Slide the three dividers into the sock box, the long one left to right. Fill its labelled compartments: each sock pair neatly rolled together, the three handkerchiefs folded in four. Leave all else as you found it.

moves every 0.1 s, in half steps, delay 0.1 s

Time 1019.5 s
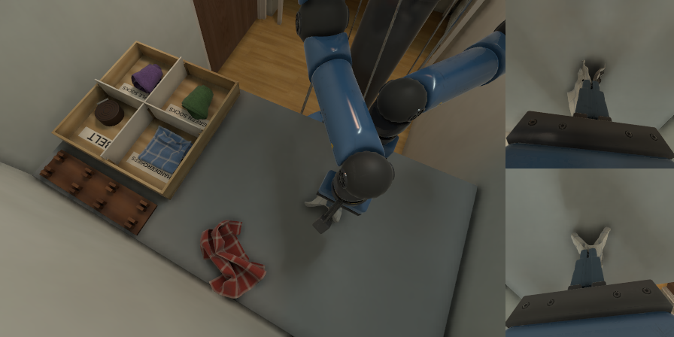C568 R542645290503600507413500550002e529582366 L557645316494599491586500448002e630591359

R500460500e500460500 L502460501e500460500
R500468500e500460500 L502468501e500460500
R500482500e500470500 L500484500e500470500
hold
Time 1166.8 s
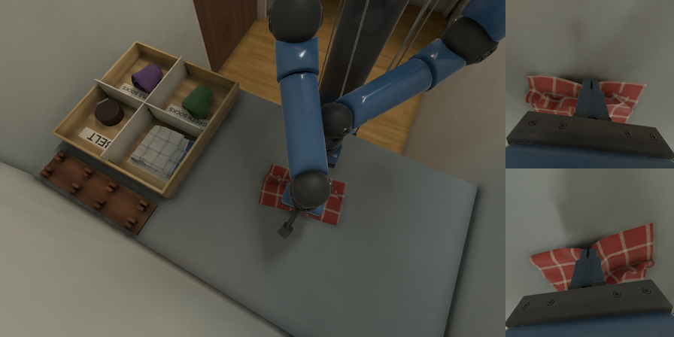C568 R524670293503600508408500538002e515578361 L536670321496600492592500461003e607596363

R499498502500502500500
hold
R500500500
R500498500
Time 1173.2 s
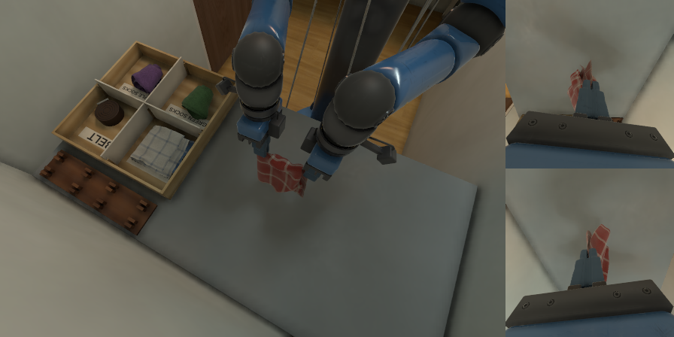C568 R499624314501599484547514587002e508582401 L525624300486599492453486413002e595583354

hold
hold
hold
hold
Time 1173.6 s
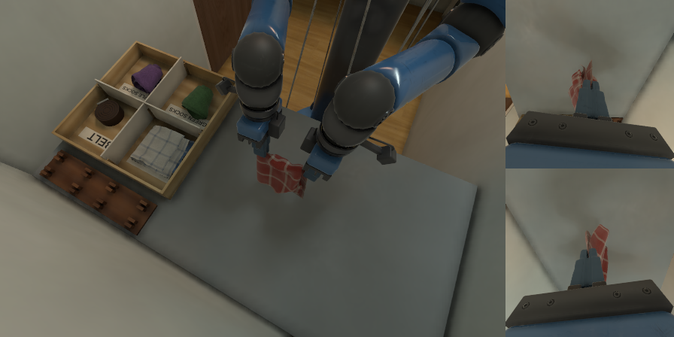C568 R499624314501599484547514587002e508582401 L525624300486599491453486413002e595583354

hold
hold
hold
hold
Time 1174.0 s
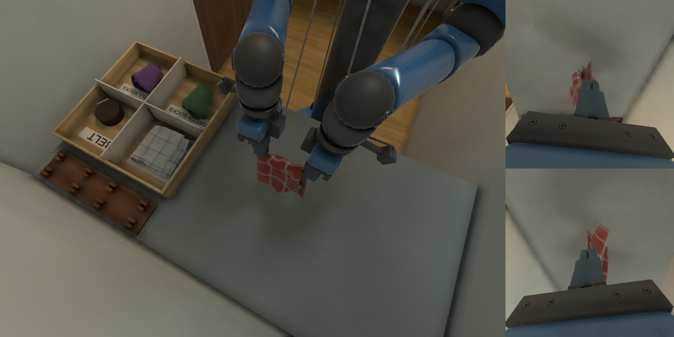C568 R499624314501599484547514587002e508582401 L525624300486599491453486413002e595583354

hold
hold
hold
R499498497 L499498497
R490498485498500499500 L490498485
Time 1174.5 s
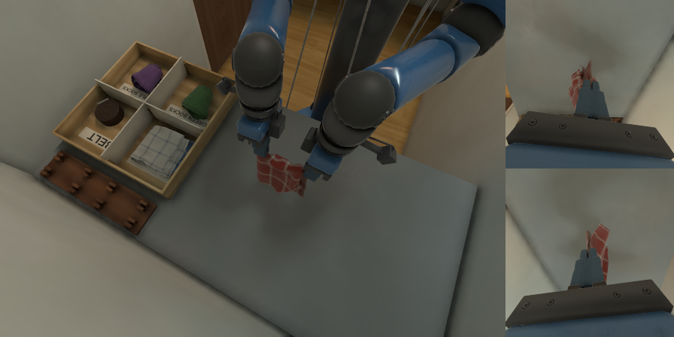C568 R499624314501599484547514587002e508582401 L525624300486599491453486413002e594583353

R482500471 L480500470499500502500
R476500465497500501500 L477500464
R475500463 L477500464497500501500
R476500465496500502500 L476500465496500502500
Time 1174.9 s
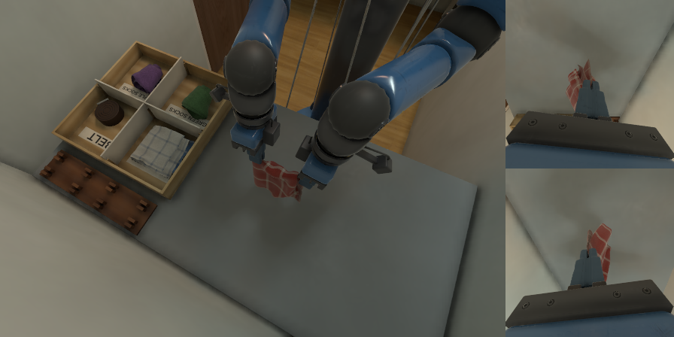C568 R495624308501598482547515587002e507581395 L521624293485599491453485413002e589582349

R478498466 L478500466
R480498467 L478498466
R479498465497500501500 L478498466497500501500
R477498464496500502500 L477498464496500502500
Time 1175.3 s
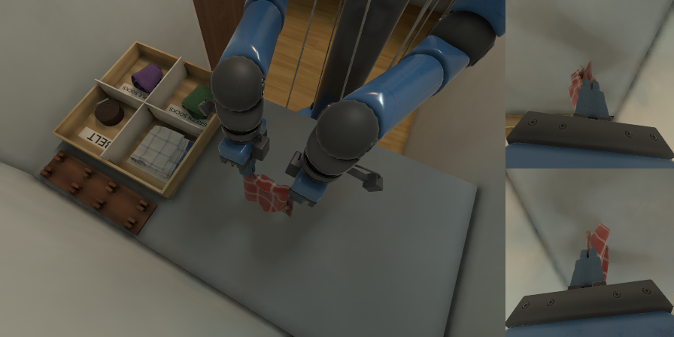C568 R490624300500598481547517587002e505579388 L516624286484598489453483413002e584580343

R476500465 L477498464
R476500465497500501500 L478500466497500501500
R479498465497500501500 L478500466496500502500
R478498466496500502500 L478498466
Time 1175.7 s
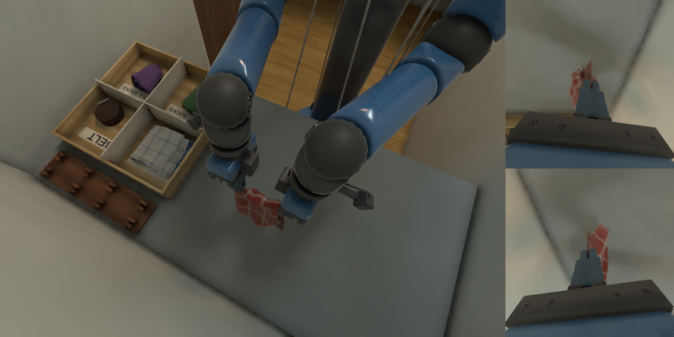C568 R485625292499598479546519587002e502577381 L511624278483598487453481414002e579577338

R479498469 L480498467
R488498481 L488498481
R497498494 L497498494
R500498500
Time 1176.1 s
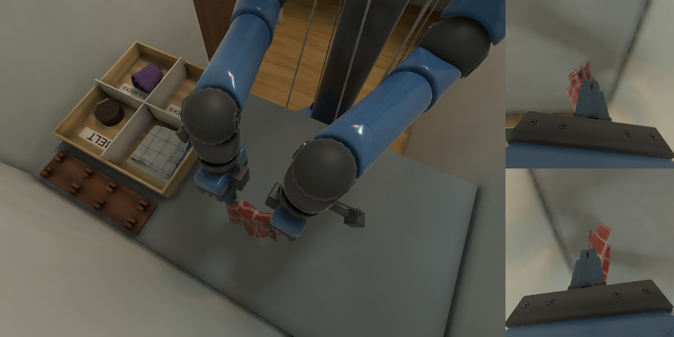C568 R481624286498597478546520586002e501575377 L508624272483598487453480414002e576575335

hold
L499498502499500502500
hold
L500500500 B500499500
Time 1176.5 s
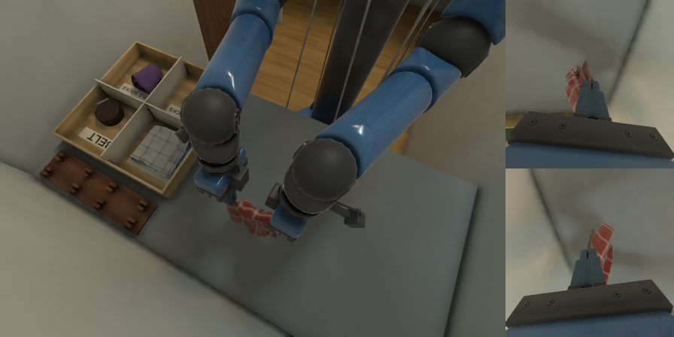C568 R481624287498597478546521586002e501575377 L508624272482597486453479414002e576575335

B500494500
B500486500
B500478500
B500470500
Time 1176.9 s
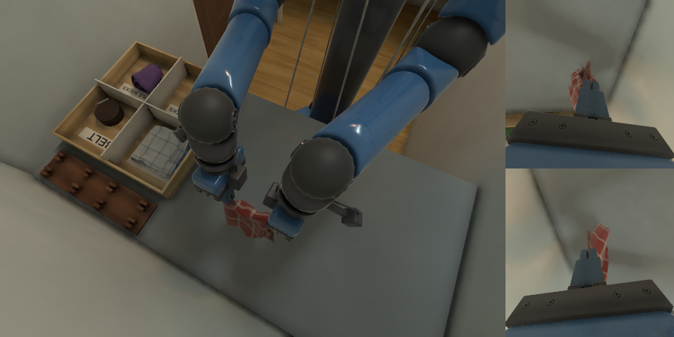C568 R479624288498598478546521586002e496575380 L505624274481597487453479414002e571575338

B500463500
B500457500
B500452500
B500447500
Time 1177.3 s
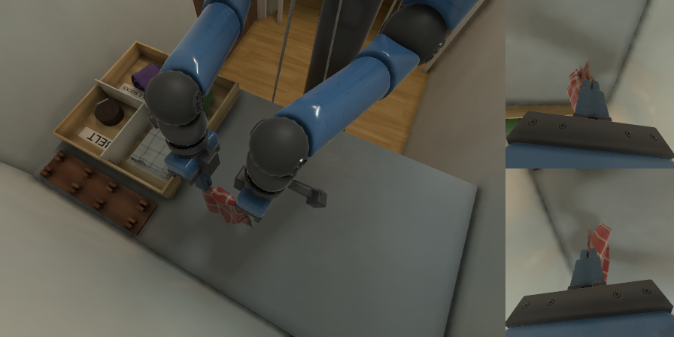C568 R463624297498597478546521586002e480575389 L489624283482597486453479414002e555575347

B500444500
B500442500
B500440500
B500440500
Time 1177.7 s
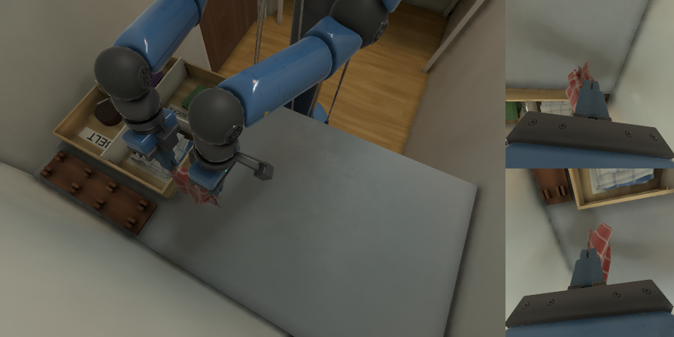C568 R442624310498597478546521586002e458575402 L468624295482597486453479414002e533575360

B500441500
B500443500
B500447500
L503500499 B500452500
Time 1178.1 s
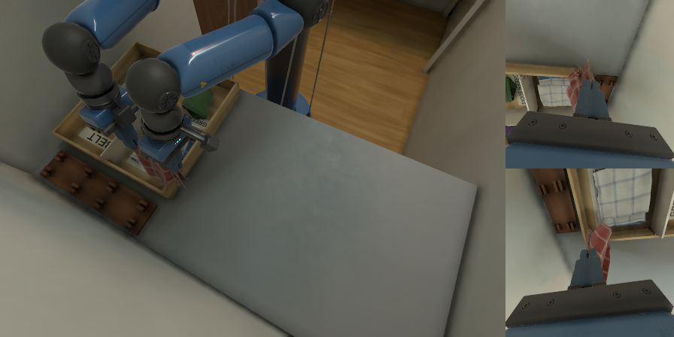C568 R419624323498597478546521586002e436575414 L445624308482597486453479414002e511575372

B500457500
B500463500
B500470500
B500477500
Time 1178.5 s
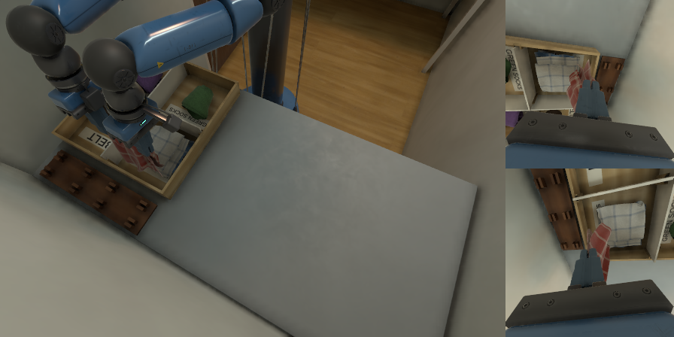C568 R403624332498597478546521586002e422575423 L429624318482597486453479414002e497575381

B500485500
B500493500
hold
hold
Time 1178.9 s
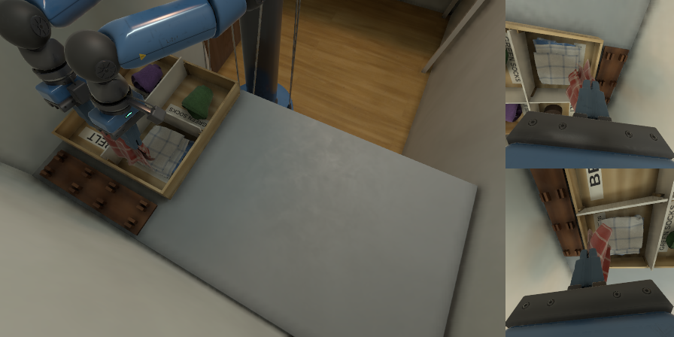C568 R398624335499597477546521586002e418575425 L424624320482597486453479414002e493575383

hold
hold
hold
hold
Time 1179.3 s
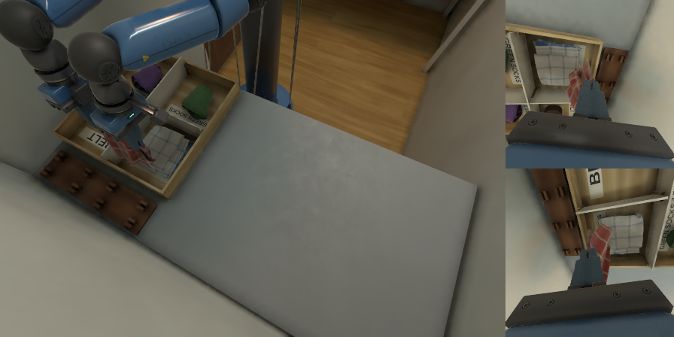C568 R399624334498597478546521586002e418575425 L425624320482597486453479414002e494575382

hold
hold
hold
R502502501 L502502501
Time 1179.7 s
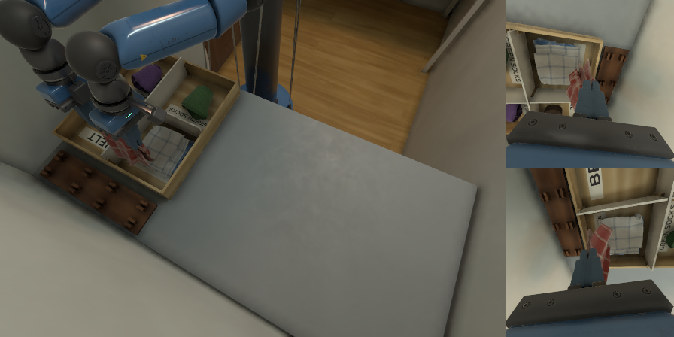C568 R399624334498597478546521586002e418575425 L425624320482597486453479414002e493575383

R500512500e500512500 L500512500e500512500
R499528502e500530500 L499528502e500530500
R499542502e500542500 L500542500e500542500
R500548500e500544500 L500548500e500542500
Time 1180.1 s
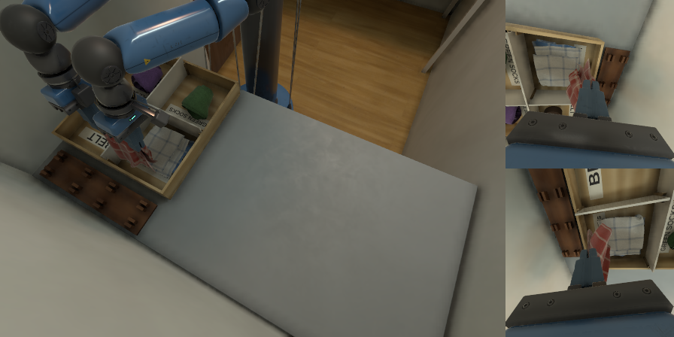C568 R399629335498597478546521586002e418580425 L425629320482597486453479414002e494581383

R501548498e500540500 L500548500e500542500
R501540498e500540500 L500540500e500540500
R500526500e498540499 L500526500e498538499
hold
